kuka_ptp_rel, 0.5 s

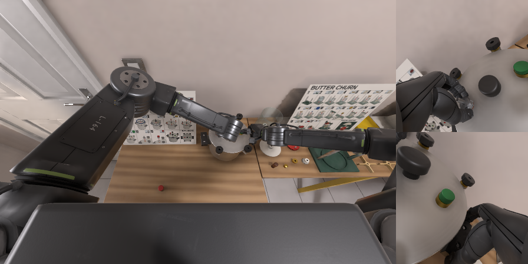R joints 80 65 -122 115 18 -45 90, 460 -275 104, 1 0 -100, 100 2 1, 66, tips 12 0 104, 19 78 105, 5 78 105, -9 36 47, -18 35 42. L joints 87 -5 -117 94 50 -81 122, 452 -98 159, 0 0 -100, -98 -18 0, 19, tips 13 -22 105, 20 -55 105, 6 -54 105, -9 -34 55, -18 -33 50. Torso joints 886. Base. Head 0 58. Camera 123 -3 692, 53 0 -85, 0 -100 0

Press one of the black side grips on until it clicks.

R: PTP_REL {A1 0.00, A2 -0.11, A3 0.01, A4 -0.11, A5 0.08, A6 0.01, A7 -0.02}
R: GRIP(51.1)
R: SET_thumb({thumb_x 0.7, thumb_y 2.0, thumb_z -1.0})
R: SET_index({index_x -0.1, index_y -1.0, index_z 0.0})
L: PTP_REL {A1 -0.03, A2 0.04, A3 -0.01, A4 -0.07, A5 -0.01, A6 0.09, A7 -0.08}
L: GRIP(0.8)
L: SET_thumb({thumb_x 4.0, thumb_y -33.4, thumb_z -18.4})
L: SET_index({index_x -2.2, index_y 17.6, index_z -7.4})
L: SET_middle({middle_x -1.0, middle_y 16.1, middle_z -7.8})
L: SET_ring({ring_x 0.3, ring_y 0.2, ring_z -4.8})
L: SET_little({little_x 0.8, little_y 0.0, little_z -2.9})
